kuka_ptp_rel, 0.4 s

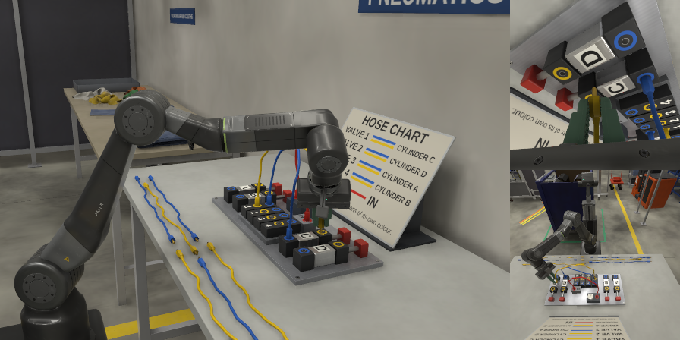R joints 25 39 46 31 92 -86, 635 -207 107, 26 44 -86, -88 47 -3, 13. Torso joints 282. Base. Camera 69 -1106 551, 39 87 -30, 92 -40 2

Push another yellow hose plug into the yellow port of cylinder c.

PTP_REL {A1 0.60, A2 1.78, A3 1.54, A4 12.50, A5 -3.08, A6 -0.76}
GRIP(0.0)
